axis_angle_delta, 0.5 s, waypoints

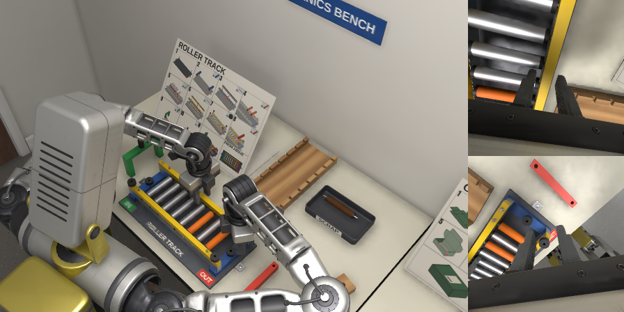R 326 -200 165, 0 0 -100, -71 -70 0, 32. L 441 8 75, 1 0 -100, 98 -17 1, 30. Base. Camera -204 -545 1208, 55 37 -75, 57 -82 0

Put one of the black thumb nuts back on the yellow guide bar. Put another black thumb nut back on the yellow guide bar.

right position: 2.5 4.0 -5.9; rotation: 0.00 0.01 1.00 34.8
left position: 0.0 0.7 3.1; rotation: -0.04 0.13 0.99 3.6; gripper: 3.2
